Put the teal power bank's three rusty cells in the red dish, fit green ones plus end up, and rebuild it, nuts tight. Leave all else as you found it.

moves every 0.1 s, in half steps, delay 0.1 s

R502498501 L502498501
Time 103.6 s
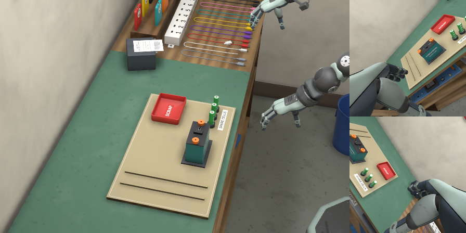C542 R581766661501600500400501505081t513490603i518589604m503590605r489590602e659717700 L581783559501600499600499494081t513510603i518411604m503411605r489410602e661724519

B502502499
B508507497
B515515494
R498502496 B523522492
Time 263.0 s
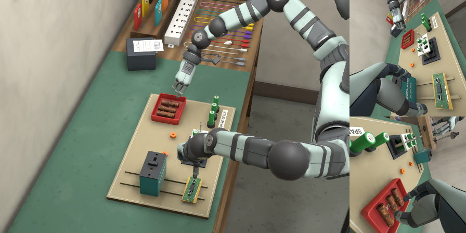C542 R511821643467594508474499403014t513521604i513558605m505536562r492534555e593742671 L516811542501600499537499407060t512497605i520425605m505424605r491466555e567731472

R559456452496552495500
R568474441494566494500
R578488433495568492500
R573496437497562493500
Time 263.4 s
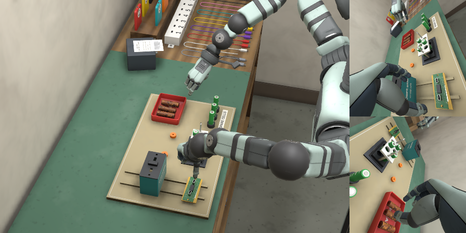C542 R527815630479596519431499427014t513521604i513558605m505537562r492534555e604732672 L517811542501600499537499407060t512497605i520425605m505424605r491466555e567731472

R557502451496556495500
R542512463495540497500
R533526474497522498500e477496481
R522534483e475510491
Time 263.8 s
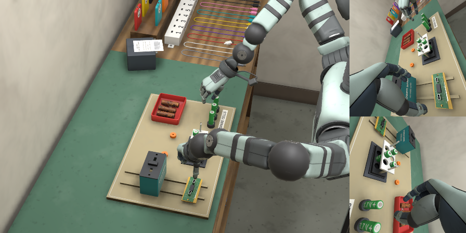C542 R535818623486597521416500446014t513521604i513558605m505537562r492534555e601726666 L516811541501600499537499407060t512497605i520425605m505424605r491466555e567731472

R513534491500502500500e476516497
R507524497e481514500
R503510499e490508501
Re497504501
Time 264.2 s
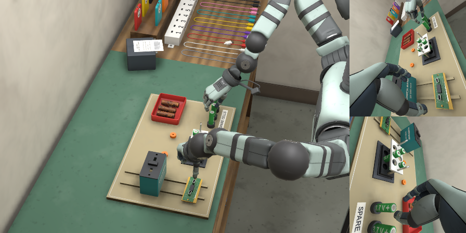C542 R537823622486597522415500447014t513521604i513558605m505537562r492534555e598729666 L516811542501600499537499407060t512497605i520425605m505424605r491466555e567731472

hold
hold
R502504504t500498500i500501500
R504512505
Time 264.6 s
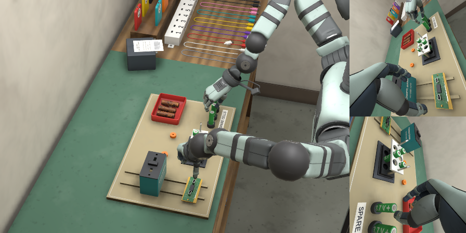C542 R537824622486597522415500447014t513521604i513558605m505537562r492534555e598729666 L516811542501600499537499407060t512497605i520425605m505424605r491466555e567731472

R504520505i499501500
R504524505
R503520502
R503514499500502500500
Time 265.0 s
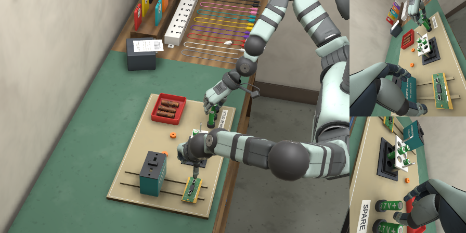C542 R537828623486597521415500447016t513519604i513559605m505537562r492534555e596732667 L516811542501600499537499407060t512497605i520425605m505424605r491466555e567731472

R503508499
hold
R502500501
hold
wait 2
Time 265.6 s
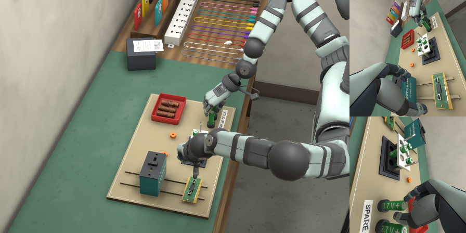C542 R537829623487597522415500448016t513519604i513559605m505537562r492534555e595733667 L516811542501600499537499407060t512497605i520425605m505424605r491466555e567731472

Rt500503500i500496500
Rt500505500i500494500
hold
Rt500504500i501494500
Rt500504500
